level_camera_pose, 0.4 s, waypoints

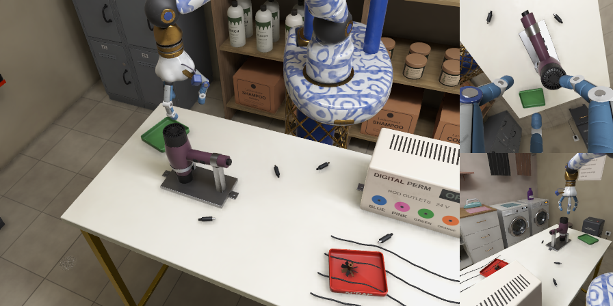R -178 663 840, 0 100 1, -99 0 -16, 78, tips 0 -47 147, 41 23 147, -40 24 147. Base. Camera 935, -6 71 70, 100 9 0
R456666460500600501401500484078t500500500i500500500m500500500 B500500500

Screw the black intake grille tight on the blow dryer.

done
